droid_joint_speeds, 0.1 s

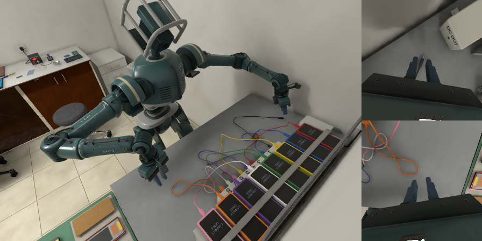R joints 62 86 -62 131 83 -83 36, 351 -336 121, 16 3 -99, 15 -99 -1, 23. L joints 61 59 -63 85 58 -81 60, 547 431 57, 27 21 -94, 59 -80 -1, 22. Torso joints 377. Base. Camera 714 -515 766, -56 50 -66, 73 68 -10

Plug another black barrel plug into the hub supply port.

[0.00, 0.00, 0.00, 0.00, 0.00, 0.00, 0.00, 0.79, -0.15, 0.06, -0.02, 0.11, -0.03, 0.20, -0.05, 0.80, -0.001, 0.000, 0.000, 0.00]
